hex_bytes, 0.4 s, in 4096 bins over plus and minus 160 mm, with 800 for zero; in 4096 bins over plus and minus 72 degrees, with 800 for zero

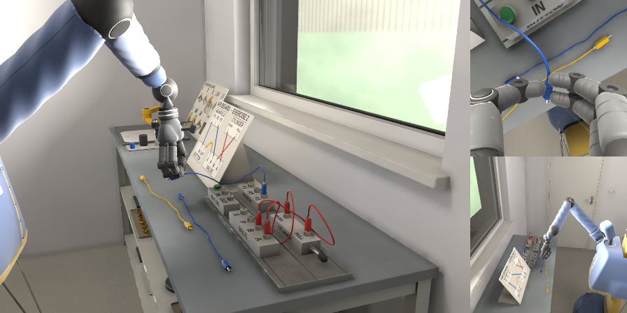R -184 425 1334, 11 99 -7, -25 -4 -97, 4, tips 0 -16 160, 15 9 160, -15 13 161. Base. Camera 538, 0 27 96, 100 1 0

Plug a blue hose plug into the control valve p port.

BD7BAB7C4853A6D75DFFF800800800800800800800800800800800800
